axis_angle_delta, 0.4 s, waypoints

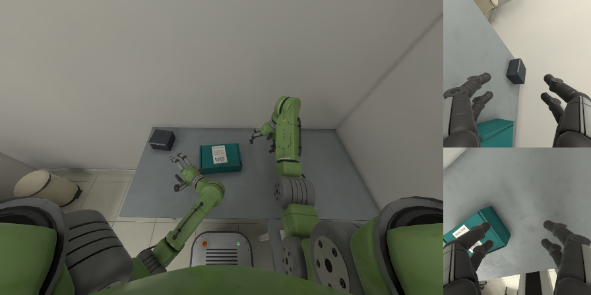R 557 -211 179, 6 14 -99, -42 -90 -15, 90, tips 18 -53 147, 18 53 147, -18 52 147, -18 -53 146. L 434 208 167, 62 70 -34, 42 7 91, 90, tips 19 53 147, 18 -53 147, -18 -52 147, -18 53 147. Base. Head 0 55. Camera 105 0 796, 57 0 -82, 0 -100 0

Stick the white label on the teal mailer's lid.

done
